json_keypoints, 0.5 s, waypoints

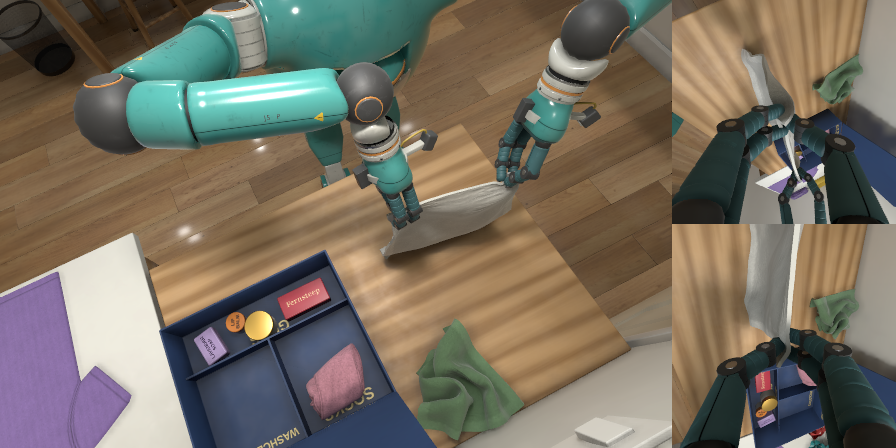R 481 -81 232, 33 11 -94, 93 14 34, 0, tips 0 -7 147, 12 7 147, -12 6 148. L 486 112 234, 26 -34 -90, 90 -25 36, 0, tips 0 9 146, 12 -7 148, -12 -2 145. Base. Camera 719 -216 852, -39 5 -92, 34 94 -9
{"right": {"points": [441.7, -94.0, 345.0, 471.8, -82.3, 229.0, 490.4, -79.4, 235.8], "thumb": [0.0, -6.8, 146.6], "index": [11.5, 6.9, 147.1], "middle": [-11.5, 5.8, 148.2]}, "left": {"points": [454.4, 152.7, 342.3, 494.9, 109.3, 237.5, 476.8, 114.2, 230.4], "thumb": [0.0, 8.7, 145.9], "index": [11.5, -7.4, 147.9], "middle": [-11.5, -1.8, 145.1]}, "base": [0.0, 0.0, 0.000]}

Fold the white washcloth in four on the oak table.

{"right": {"points": [489.2, -94.7, 307.3, 518.5, -82.3, 191.2, 537.2, -79.5, 197.9], "thumb": [0.0, 8.0, 139.4], "index": [11.5, -3.6, 142.2], "middle": [-11.5, -6.9, 142.4]}, "left": {"points": [501.2, 152.8, 304.9, 541.2, 109.8, 199.8, 523.2, 114.7, 192.8], "thumb": [0.0, -4.1, 139.9], "index": [11.5, 5.2, 142.1], "middle": [-11.5, 3.2, 142.8]}}
